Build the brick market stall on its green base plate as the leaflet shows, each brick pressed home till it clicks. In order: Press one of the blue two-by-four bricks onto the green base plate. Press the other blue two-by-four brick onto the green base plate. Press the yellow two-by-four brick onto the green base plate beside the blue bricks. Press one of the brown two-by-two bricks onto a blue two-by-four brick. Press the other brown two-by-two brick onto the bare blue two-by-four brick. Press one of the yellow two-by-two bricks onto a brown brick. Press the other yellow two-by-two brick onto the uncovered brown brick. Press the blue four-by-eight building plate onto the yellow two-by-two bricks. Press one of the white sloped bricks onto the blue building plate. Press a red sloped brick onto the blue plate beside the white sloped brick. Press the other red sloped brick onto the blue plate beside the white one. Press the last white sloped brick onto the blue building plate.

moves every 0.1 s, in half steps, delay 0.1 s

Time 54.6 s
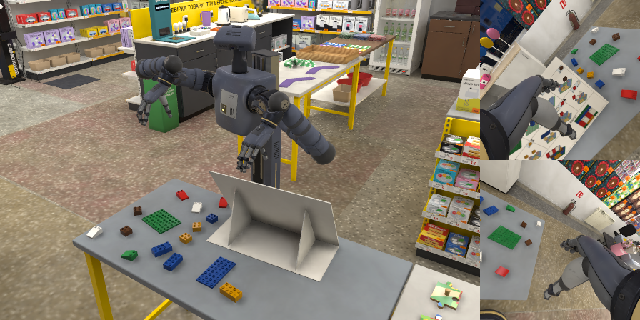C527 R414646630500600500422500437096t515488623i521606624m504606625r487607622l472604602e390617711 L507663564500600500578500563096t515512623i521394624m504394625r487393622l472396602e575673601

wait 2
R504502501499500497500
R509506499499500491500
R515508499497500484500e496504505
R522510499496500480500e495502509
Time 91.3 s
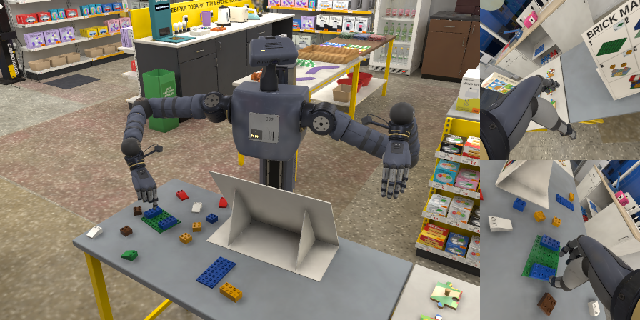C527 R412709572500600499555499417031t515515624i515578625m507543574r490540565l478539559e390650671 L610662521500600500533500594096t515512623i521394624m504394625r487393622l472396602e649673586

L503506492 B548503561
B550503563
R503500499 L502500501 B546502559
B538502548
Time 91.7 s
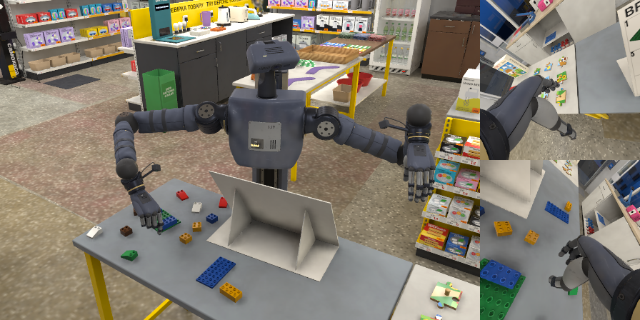C527 R421710537500600499568500426031t515515624i515578625m507543574r490540565l478539559e384650629 L625663517500600500518500598096t515512623i521394624m504394625r487393622l472396602e653673589

B525501533
R498498506 L499498504 B511500514
R495496509 L496496505
hold
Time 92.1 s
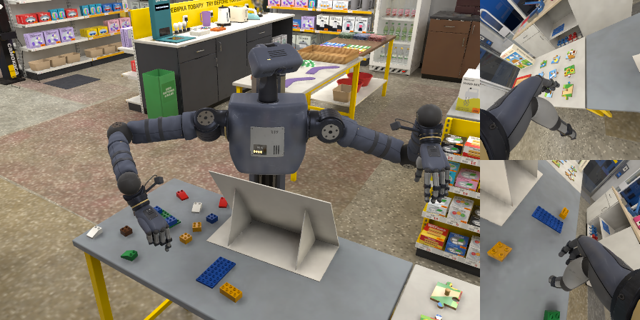C527 R430710515500600500575500434031t515515624i515578625m507543574r490540565l478539559e383650603 L635663516500600500508500600096t515512623i521394624m504394625r487393622l472396602e655673591

hold
hold
hold
hold
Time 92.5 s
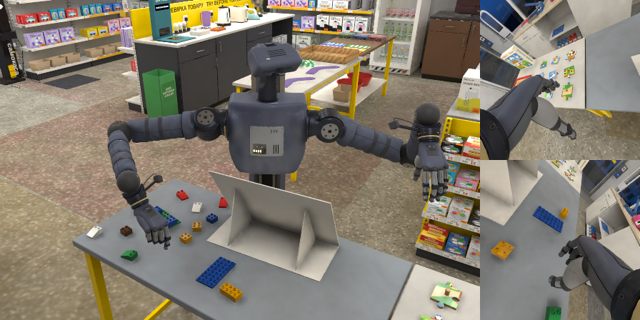C527 R429710516500600499575500434031t515515624i515578625m507543574r490540565l478539559e383650604 L634663516500600500508500600096t515512623i521394624m504394625r487393622l472396602e655673591

hold
L500500500
hold
hold
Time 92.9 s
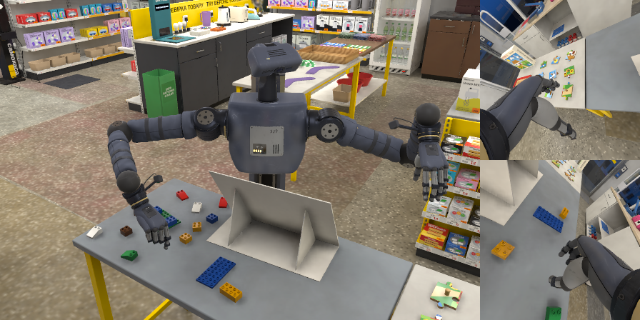C527 R429710516500600499575500434031t515515624i515578625m507543574r490540565l478539559e383650604 L634663516500600500508500600096t515512623i521394624m504394625r487393622l472396602e655673591

R508494494500506500500
R517488489500514500500
R530488481500522500500
R539492473500530500500
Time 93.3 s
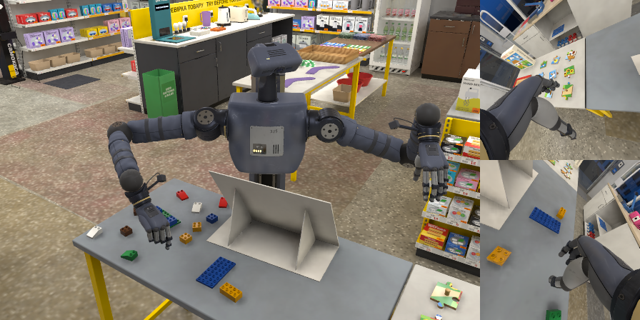C527 R432708514500600499570500429031t515515624i515578625m507543574r490540565l478539559e383650603 L634663516500600500508500600096t515512623i521394624m504394625r487393622l472396602e655673591

R548494466500534500500
R551496462500536500500
R553500463500536500500
R553502463500536500500
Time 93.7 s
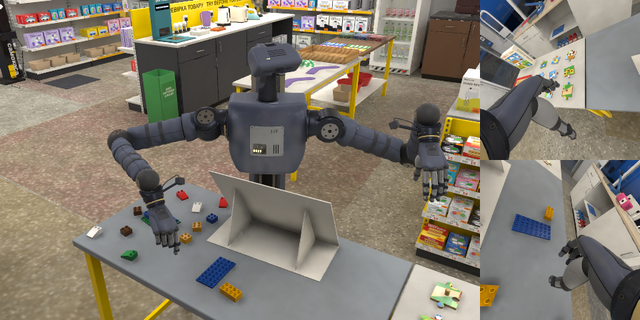C527 R442707507500600500551500414031t515515624i515578625m507543574r490540565l478539559e385655596 L634663516500600500508500600096t515512623i521394624m504394625r487393622l472396602e655673591

R553500463500538500500
R553500463498538499500
R553502463498538499500
R551502462500538500500
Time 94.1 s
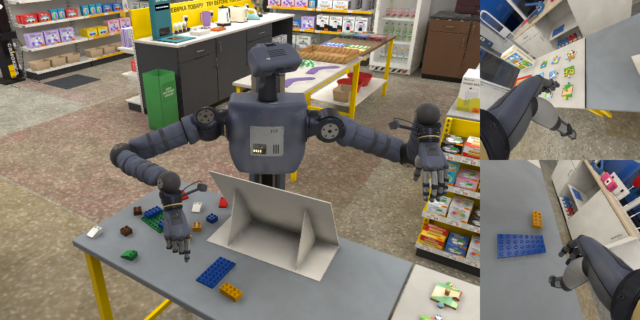C527 R452707500500600500529500404031t515515624i515578625m507543574r490540565l478539559e389663583 L634663516500600500508500600096t515512623i521394624m504394625r487393622l472396602e655673591

R551502462500538500500
R553504463500536500500
R552506465500536500500e554526428
R550506464500536500500
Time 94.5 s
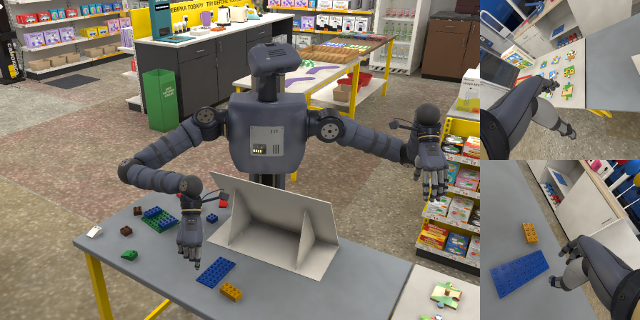C527 R464708492500600500499500400031t515515624i515578625m507543574r490540565l478539559e399672568 L634663516500600500508500600096t515512623i521394624m504394625r487393622l472396602e655673591

R553506463500538500500
R553506463500538500500
R553508463500536500500
R550510464500536500500
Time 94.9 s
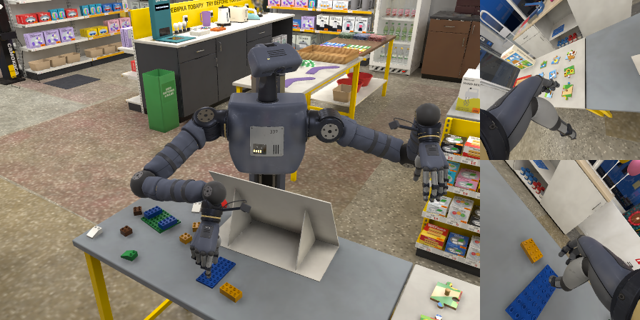C527 R474709485500600500474500403031t515515624i515578625m507543574r490540565l478539559e413676553 L634663516500600500508500600096t515512623i521394624m504394625r487393622l472396602e655673591

R547514467499536502500
R542516470499536502500
R536518476500534500500
R527518482500532500500
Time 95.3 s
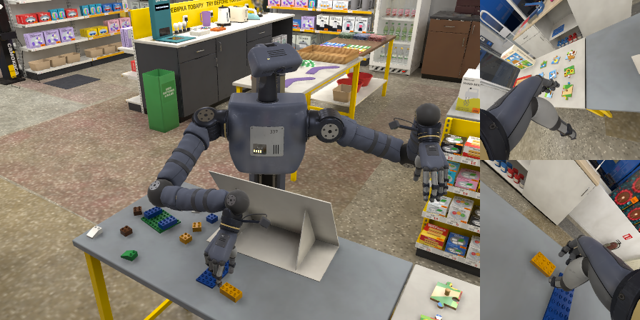C527 R485713477500600500447500415031t515515624i515578625m507543574r490540565l478539559e430680543 L634663516500600500508500600096t515512623i521394624m504394625r487393622l472396602e655673591

R514516490500526500500e537502485
R506514496500518500500
hold
R500504500500502500500
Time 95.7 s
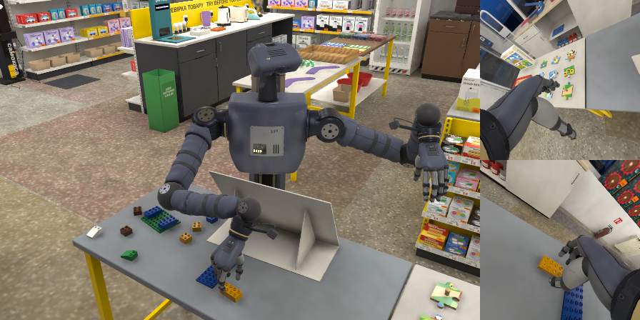C527 R488716475500600501433500425031t515515624i515578625m507543574r490540565l478539559e438681539 L634663516500600500508500600096t515512623i521394624m504394625r487393622l472396602e655673591

hold
hold
R500508500
R500518500t500505500i500496500
R498524499i500495500
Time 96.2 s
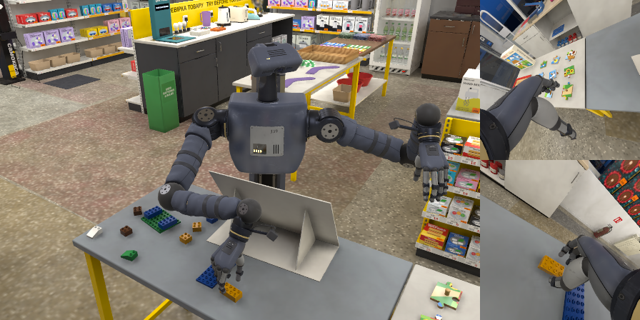C527 R488717475500600500433500425031t515515624i515578625m507543574r490540565l478539559e439681539 L634663516500600500508500600096t515512623i521394624m504394625r487393622l472396602e655673591

R498522499t500505500
R500518500t500505500i500496500
R500514500t500504500i500496500
R500508500t500504500i500496500
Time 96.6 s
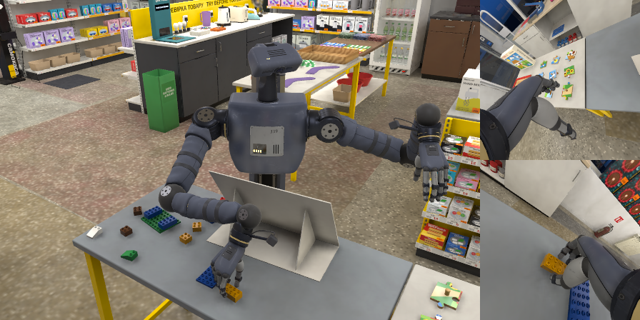C527 R488722475500600500433500425021t515522625i515572625m507543574r490540565l478539559e439683541 L634663516500600500508500600096t515512623i521394624m504394625r487393622l472396602e655673591

R500504500t500505500i500496500
Rt500505500i500496500
Rt500501500i499500500
Rt501511497i501489497m500500499r500501499
Rt502522493i503479493m500500497r500500497l501500497
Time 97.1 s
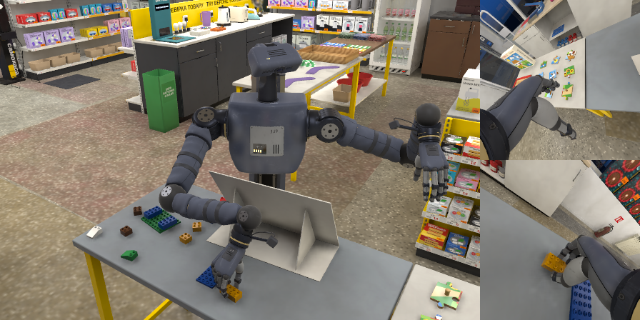C527 R488722475500600500433500425017t515525625i515569626m507543574r490540565l478539559e439684541 L634663516500600500508500600096t515512623i521394624m504394625r487393622l472396602e655673591

R500498500t503529489i505471489r500500497
R500492500t502528490m500500497r500500497
R500480500i502471489m500500497r500500497l501500498
R500472500t505527490m500500497l500500498
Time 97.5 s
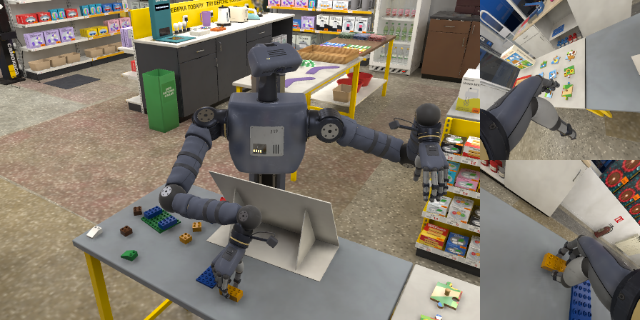C527 R488722475500600500433500425013t515528624i520568625m507543571r490540563l479539557e439683541 L634663516500600500508500600096t515512623i521394624m504394625r487393622l472396602e655673591

R499462502t508527490m500500497r500500497l500500498
R499458502m500500497l500501498
R500470500
Ri503472489m500500497r500501498l500501498
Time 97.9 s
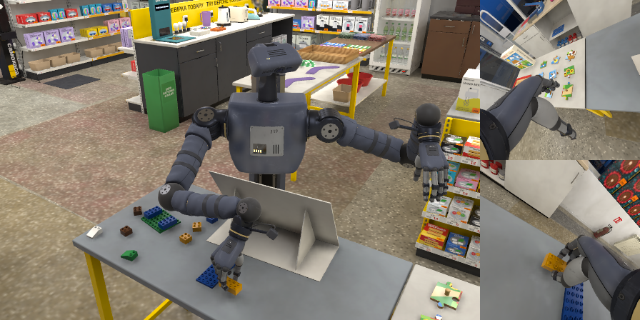C527 R488716475500600500433500425013t515528624i517568625m507543567r490540559l479540554e439681539 L634663516500600500508500600096t515512623i521394624m504394625r487393622l472396602e655673591

hold
hold
Rm500501499r500501499l500501499
R500494500e496488499 L499492502e500494500
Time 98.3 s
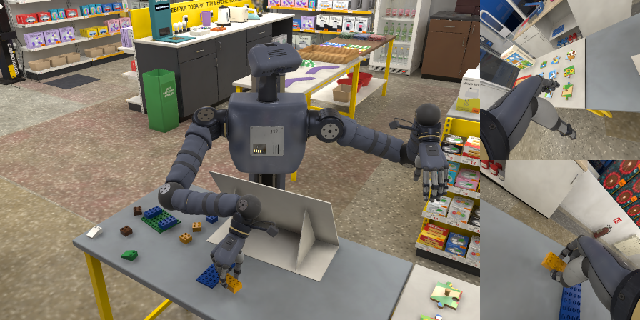C527 R488713475500600500433500425013t517527624i515567625m507543564r490541557l478541552e439680539 L634663516500600500508500600096t515512623i521394624m504394625r487393622l472396602e655673591

R500482500e496478499 L500482500e500482500
R498470499t501528490m500501499r499502499e498468499 L500470500e500470500
R499460502e500462500 L499460502e500462500
R499450502e498456499 L499450502e501452498
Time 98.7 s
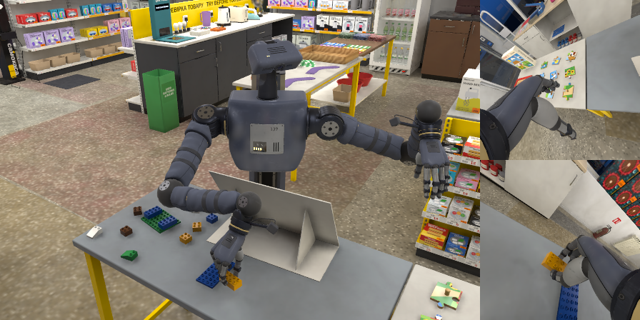C527 R488710475500600500433500425014t517527624i515567625m507545563r490542556l478542551e439676539 L634659516500600500508500600096t515512623i521394624m504394625r487393622l472396602e655669591

R500446500e499454497 L500446500e503448497
R500454500e500458500 L500454500e503454499
R500460500e500460500 L500460500e500460500
R500460500e500460500 L500460500e500460500
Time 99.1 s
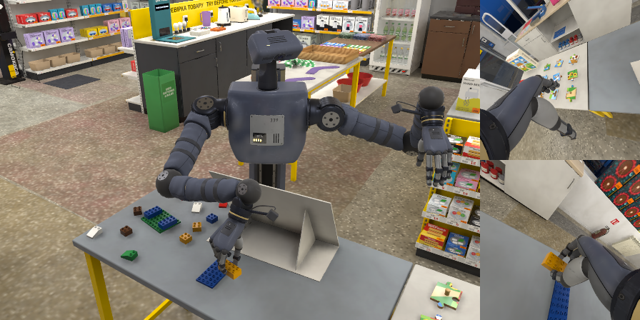C527 R488699475500600500433500425014t517527624i515567625m507545562r490543556l478542551e439667538 L634649517500600500508500600096t515512623i521394624m504394625r487393622l472396602e656659590

R500460500e500460500 L500462500e500462500
R500462500e499462502 L500462500e500464500
R500460500e499460502 L500460500e500462500
R500458500e500458500 L500458500e500458500
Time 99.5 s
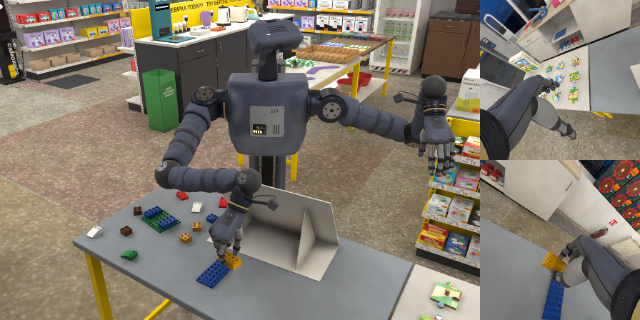C527 R488691475500600500433500425014t517527624i515567625m507545562r490543556l478542551e439658538 L634640516500600500508500600096t515512623i521394624m504394625r487393622l472396602e656651590

R500460500t500528489e499460502 L500460500e499460502
R500458500e500458500 L499458502e500458500
R500458500e500458500 L497458501e500458500
R500456500e498458499 L498456499e500458500
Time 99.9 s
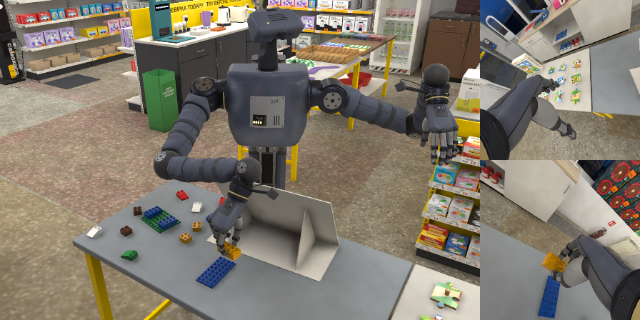C527 R488682475500600500433500425014t515527624i515567625m507545562r490543556l478542551e439650538 L634631516500600500508500600096t515512623i521394624m504394625r487393622l472396602e655642590

R499462502e499460502 L500462500e500460500
R499460502e499460502 L500460500e500460500
R500460500e499458502 L500458500e500460500
R500462500e499458502 L500462500e497462501
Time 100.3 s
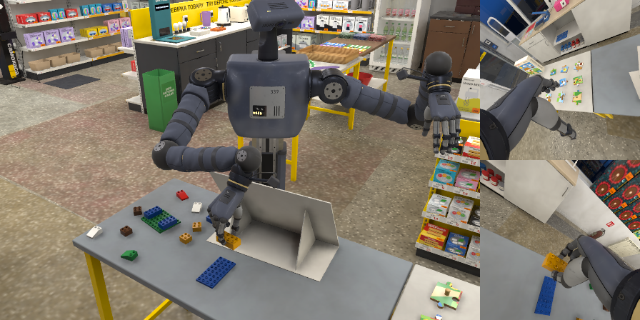C527 R488673475500600500433500425014t514527624i515568625m507545562r490543556l478542551e439641538 L634623516500600500508500600096t515512623i521394624m504394625r487393622l472396602e655633590

R500474500e499466502 L500474500e497474503
R498486499e499482502 L499488502e497486503
R498496499
L500498500
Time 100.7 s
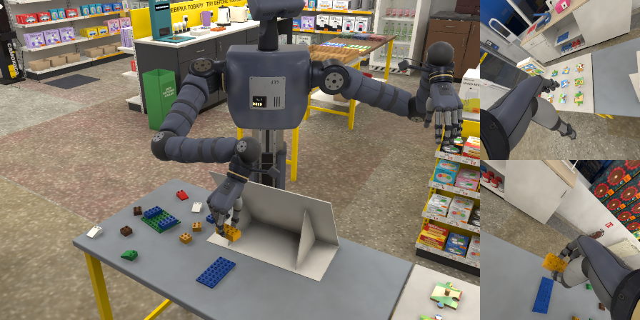C527 R488667475500600500433500425014t514527624i515568625m507545562r490543556l478542551e439634539 L634617517500600500508500600096t515512623i521394624m504394625r487393622l472396602e655627591

hold
hold
hold
Rt504528490 B500500496
B500500485
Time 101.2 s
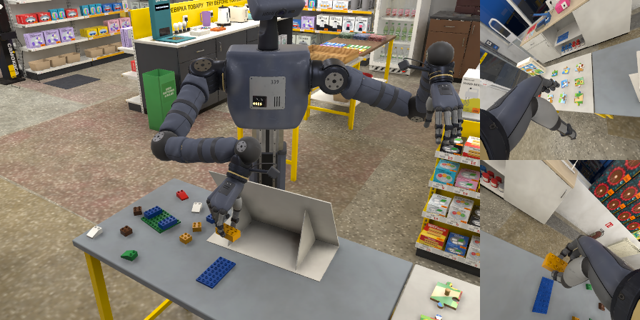C527 R488667475500600500433500425014t514527624i515568625m507545562r490543556l478542551e439634539 L634617517500600500508500600096t515512623i521394624m504394625r487393622l472396602e655627591

B499500470
R496500501 L494500498 B499500455
L492498497 B499500443
B499500434
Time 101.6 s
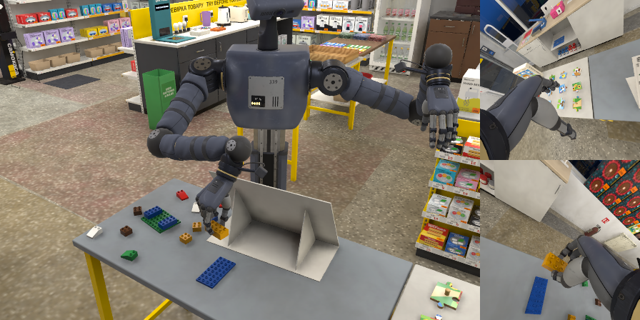C527 R477667478500600500428500431014t515527624i515567625m507545562r490543556l478542551e433634546 L626617508500600500516500599096t515512623i521394624m504394625r487393622l472396602e652627581

R497500501 B499500428
B499500426
B498500427
B498500430
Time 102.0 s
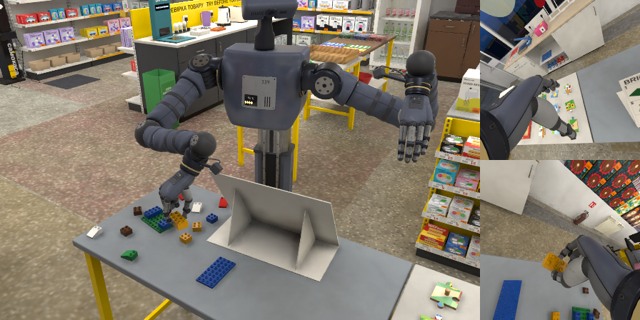C527 R448667491500600500415500447014t515527624i515567625m507545562r490543556l478542551e419634566 L600617490500600500536500593096t515512623i521394624m504394625r487393622l472396602e642626556

B499500436
B499500447
B499500460
B499500474
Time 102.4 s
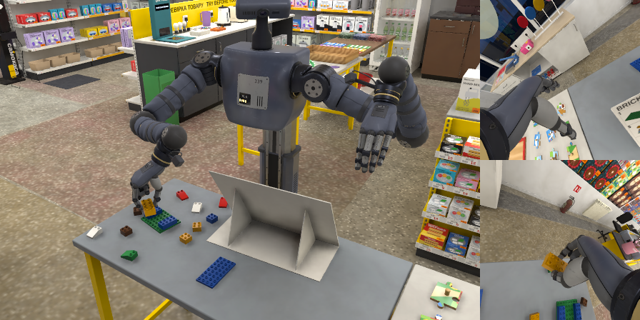C527 R427667507500600500407500462014t515527624i515567625m507545562r490543556l478542551e411634588 L577617479500600500551500586096t515512623i521394624m504394625r487393622l472396602e627626535

R504498499499500502500 L506500502 B500500488
R505498498 L506500502
hold
hold
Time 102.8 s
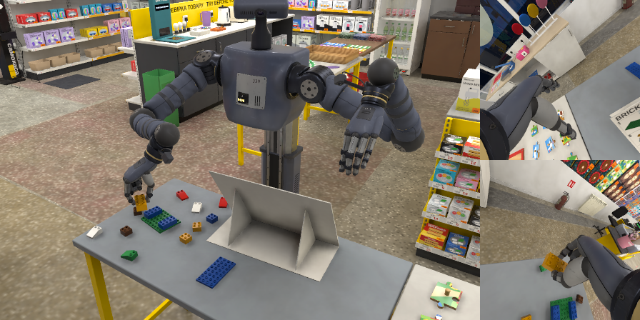C527 R420667513500600500405500468014t515527624i515567625m507545562r490543556l478542551e409634593 L568617476500600500557500582096t515512623i521394624m504394625r487393622l472396602e623627530

hold
R497500501
hold
hold
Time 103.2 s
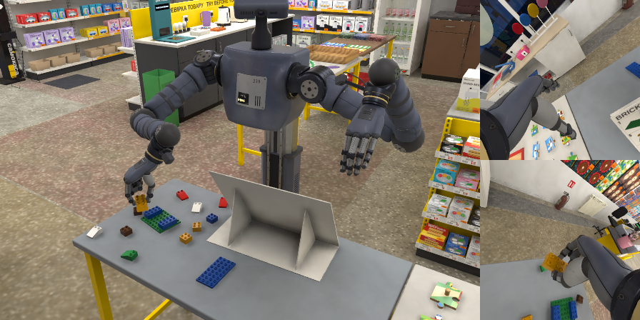C527 R420667513500600500405500468014t515527624i515567625m507545562r490543556l478542551e409634593 L568617476500600500557500583096t515512623i521394624m504394625r487393622l472396602e623627531

hold
R502504518500498500500
R504508539502494501500
R505524561502488501500
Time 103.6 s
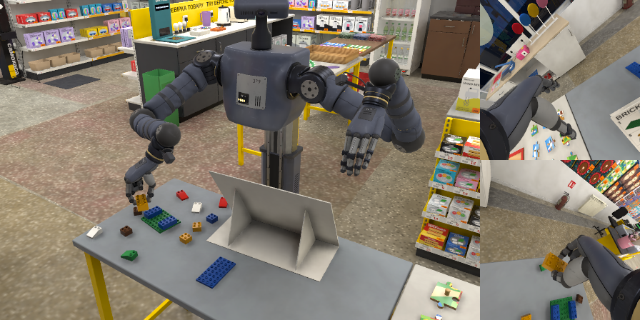C527 R421668515500600500406500467014t515527624i515567625m507545562r490543556l478542551e409635594 L568617476500600500556500583096t515512623i521394624m504394625r487393622l472396602e623627531

R506538574501484503500
R507552585503484503500
R508556589504484501500e472520583
R510560590504482501500e474514588
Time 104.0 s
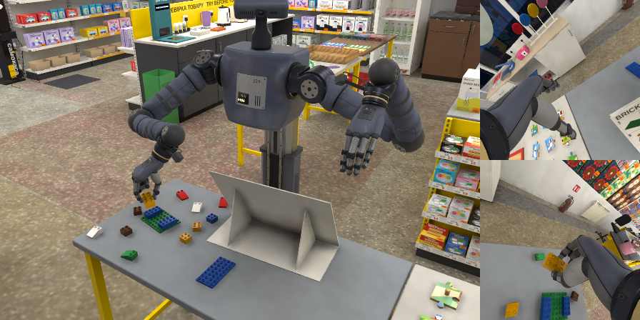C527 R422677531498600502410498457014t515527624i515567625m507545562r490543556l478542551e404640607 L568617476500600500557500582096t515512623i521394624m504394625r487393622l472396602e623627531

R510560590504482501500e478512590
R510562590504482501500e484510590
R508564589504482501500e487504588
R508564587504482501500e490498585
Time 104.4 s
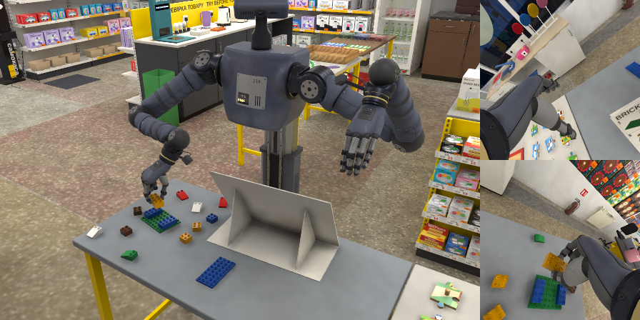C527 R423690551496600503416498445014t515527624i515567625m507545562r490543556l478542551e399642626 L568617476500600500557500583096t515512623i521394624m504394625r487393622l472396602e623627531

R509566585504482499500e493496582
R507564578504482499500e498494575
R505560572504482501500e500490563
R506554557504484501500
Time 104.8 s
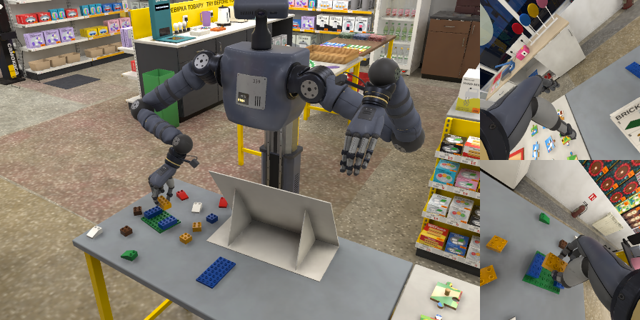C527 R425703568495600506424500435014t515527624i515567625m507545562r490543556l478542551e397642644 L568617476500600500557500583096t515512623i521394624m504394625r487393622l472396602e623627531

R505548542504486501500
R502536526504488501500
R502526513502490501500
R501514504
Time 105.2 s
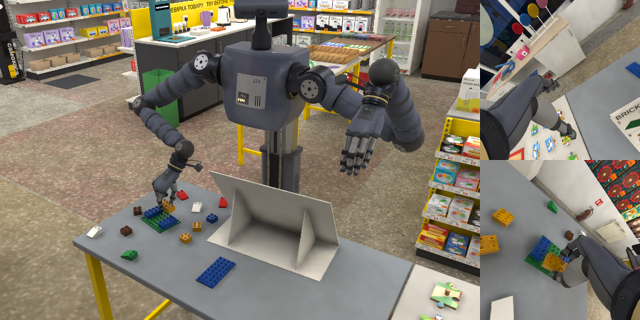C527 R425712576493599508431501427014t515527624i515567625m507545562r490543556l478542551e397641651 L568617476500600500556500583096t515512623i521394624m504394625r487393622l472396602e623627531

hold
hold
hold
R497506501500506500500
R496512501497512501500
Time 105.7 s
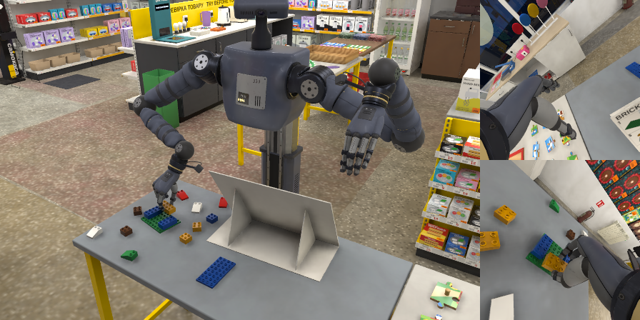C527 R425714577493599507432501426014t515527624i515567625m507545562r490543556l478542551e398641652 L568617476500600500556500583096t515512623i521394624m504394625r487393622l472396602e623627531

R497512501
R500508500
R503504497
R504502495
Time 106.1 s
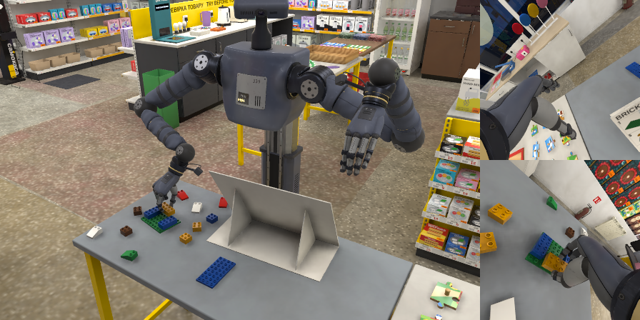C527 R425716577493600507428499430014t515527624i515567625m507545562r490543556l478542551e399643652 L568617476500600500556500583096t515512623i521394624m504394625r487393622l472396602e623627531

R501504498494500494500
R497508503487500489500
R499512508484500499500
R504514508482500511500
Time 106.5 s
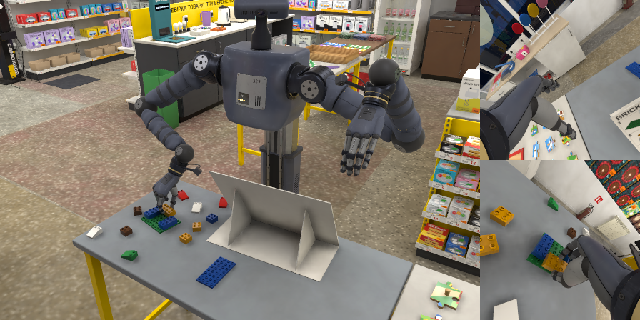C527 R425717576496600504428500430014t515527624i515567625m507545562r490543556l478542551e399642654 L568617476500600500556500583096t515512623i521394624m504394625r487393622l472396602e623627531

R506512506485500514500
R503508503490500511500
R499506497494500506500
R495504496497500501500
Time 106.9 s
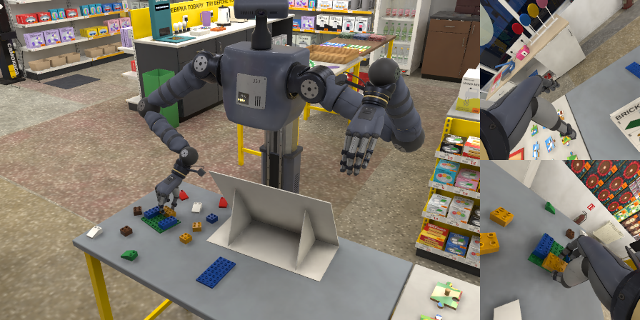C527 R426719577489599492429486431014t515527624i515567625m507545562r490543556l478542551e401645657 L568617476500600500556500583096t515512623i521394624m504394625r487393622l472396602e623627531

R496500494506500494500e491490489
R494500494513500487500
R494504494513500486500
R495504496513500487500
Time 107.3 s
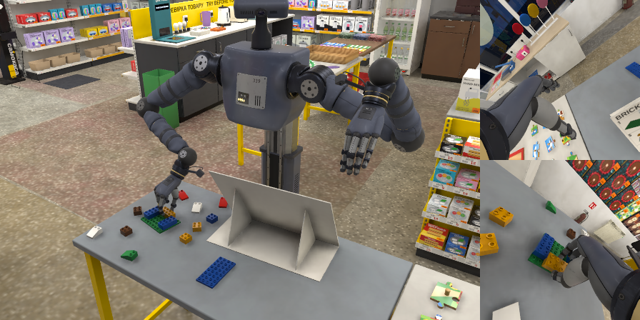C527 R425720576493600495429491431014t515527624i515567625m507545562r490543556l478542551e400643655 L568617476500600500556500583096t515512623i521394624m504394625r487393622l472396602e623627531

R496504499509500492500
R498504499503500497500
hold
hold
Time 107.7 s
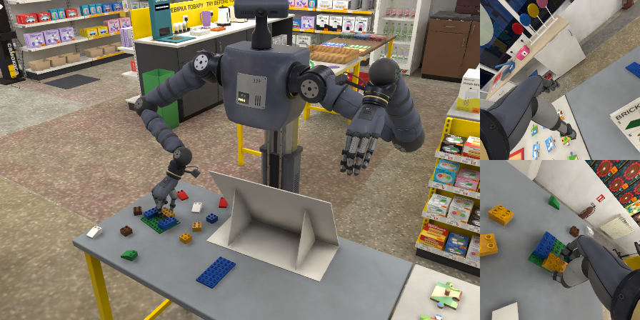C527 R425720575499600501428500430014t515527624i515567625m507545562r490543556l478542551e399642654 L568617476500600500557500583096t515512623i521394624m504394625r487393622l472396602e623627531

R500510500
R500516500
R499524502
R499530502
R499530502
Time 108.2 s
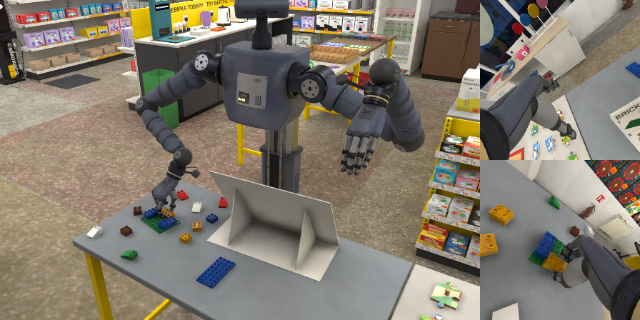C527 R425721575499600500428499430014t515527624i515567625m507545562r490543556l478542551e399642654 L568617477500600500557500583096t515512623i521394624m504394625r487393622l472396602e623627531

R499532502
R501532503
hold
hold
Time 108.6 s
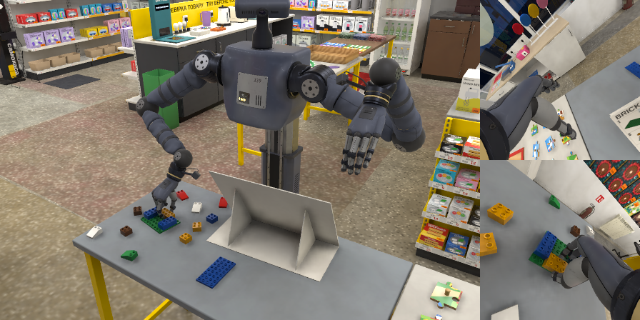C527 R424722575498600500428498431015t514526624i515566624m507545562r490543556l478542551e399643654 L569617477500600500557500582096t515512623i521394624m504394625r487393622l472396602e623627531

R501514503t502516496i502487497
R501498503t500501500i500500501
R501494503t500498500i500501500
R501494503t500497500i500502500
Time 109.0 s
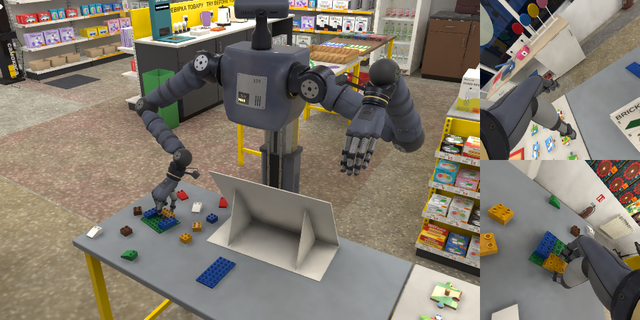C527 R424721575499600501428500430017t514524624i515568625m507545562r490543556l478542551e399643654 L568617476500600500556500583096t515512623i521394624m504394625r487393622l472396602e623627531

R501494503t500497500i500503500
R502494501t500491500i500508500m500499503r500499502l500499501
R500486500t500492500i500509500m500499506r501497503l501498505
R496478501i500506500r500499505l500499503
